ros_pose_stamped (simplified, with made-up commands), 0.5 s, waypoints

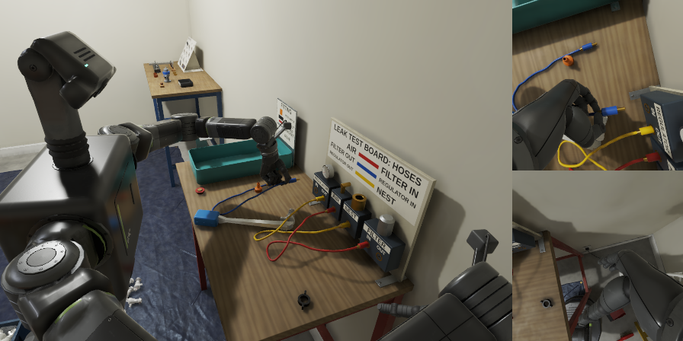R 571 -304 1053, -30 62 -72, 74 -32 -59, 96, tips 15 -12 123, 21 106 124, 4 106 125, -13 107 122, -28 104 102. L 528 309 951, 48 -53 -70, 26 -68 69, 0, tips 18 -38 106, 19 -53 108, 7 -45 63, -10 -43 56, -22 -42 51. Base. Camera 258 -570 1549, 15 85 -51, 98 -18 0
right_pose: {position: {x: 0.5709, y: -0.3044, z: 1.0529}, orientation: {x: -0.814, y: -0.447, z: -0.019, w: 0.372}}
right_gripper: {position: 0.0960}
right_thumb: {thumb_x: 0.0150, thumb_y: -0.0121, thumb_z: 0.1231}
right_index: {index_x: 0.0211, index_y: 0.1056, index_z: 0.1242}
right_middle: {middle_x: 0.0040, middle_y: 0.1063, middle_z: 0.1253}
right_ring: {ring_x: -0.0125, ring_y: 0.1067, ring_z: 0.1216}
right_little: {little_x: -0.0281, little_y: 0.1044, little_z: 0.1022}
left_pose: {position: {x: 0.5281, y: 0.3086, z: 0.9507}, orientation: {x: 0.896, y: 0.215, z: 0.188, w: 0.340}}
left_gripper: {position: 0.0000}
left_thumb: {thumb_x: 0.0183, thumb_y: -0.0379, thumb_z: 0.1059}
left_index: {index_x: 0.0191, index_y: -0.0532, index_z: 0.1079}
left_middle: {middle_x: 0.0067, middle_y: -0.0448, middle_z: 0.0628}
left_ring: {ring_x: -0.0101, ring_y: -0.0430, ring_z: 0.0555}
left_little: {little_x: -0.0220, little_y: -0.0422, little_z: 0.0506}
base: {forward: 0.0000, left: 0.0000, turn_left: 0.000}

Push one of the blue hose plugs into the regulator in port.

right_pose: {position: {x: 0.5714, y: -0.3047, z: 1.0527}, orientation: {x: -0.813, y: -0.447, z: -0.019, w: 0.372}}
right_thumb: {thumb_x: 0.0149, thumb_y: -0.0120, thumb_z: 0.1231}
left_pose: {position: {x: 0.5735, y: 0.2830, z: 0.9101}, orientation: {x: 0.868, y: 0.188, z: 0.136, w: 0.440}}
left_thumb: {thumb_x: 0.0203, thumb_y: -0.0569, thumb_z: 0.0939}
left_index: {index_x: 0.0232, index_y: -0.0342, index_z: 0.0949}
left_middle: {middle_x: 0.0067, middle_y: -0.0449, middle_z: 0.0624}
left_ring: {ring_x: -0.0107, ring_y: -0.0428, ring_z: 0.0554}
left_little: {little_x: -0.0214, little_y: -0.0416, little_z: 0.0510}
base: {forward: 0.0002, left: 0.0001, turn_left: 0.000}
